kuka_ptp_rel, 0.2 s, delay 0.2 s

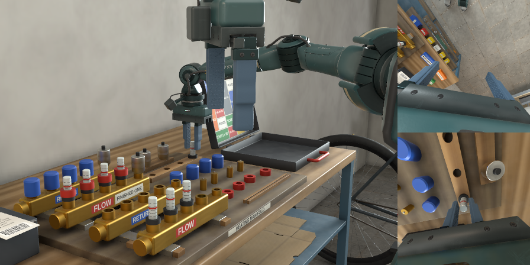R joints 106 80 -125 53 -76 76 -75, 366 -693 70, 0 0 -100, 71 -70 0, 24. L joints 134 33 -119 74 -55 98 -146, 504 230 362, 0 0 -100, 0 100 0, 110. Torso joints 421. Base. Camera 660 817 480, -20 -95 -24, -98 20 0

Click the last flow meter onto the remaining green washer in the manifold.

R: PTP_REL {A1 -0.36, A2 -0.21, A3 -0.04, A4 -0.38, A5 0.37, A6 -0.18, A7 -0.25}
L: PTP_REL {A1 -0.04, A2 -0.08, A3 0.00, A4 -0.10, A5 0.01, A6 0.01, A7 -0.02}
